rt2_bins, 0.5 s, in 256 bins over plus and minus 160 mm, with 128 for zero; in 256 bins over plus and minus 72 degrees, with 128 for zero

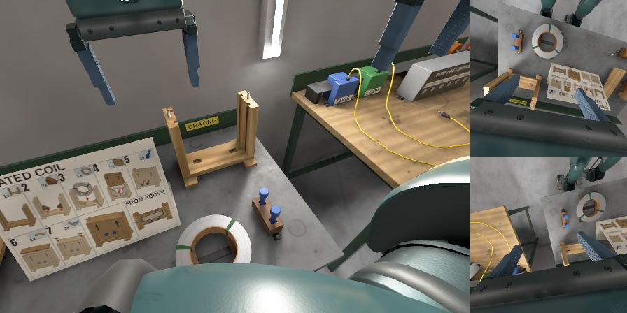R 283 -389 555, 0 0 -100, 0 100 0, 110. L 414 -45 518, 0 0 -100, 0 100 0, 110. Base. Head -24 47. Camera 102 -33 674, 62 -28 -73, -41 -91 0

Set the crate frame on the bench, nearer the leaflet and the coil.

0 128 128 128 128 128 128 0 128 128 128 128 128 128 0 130 97 126 128 128
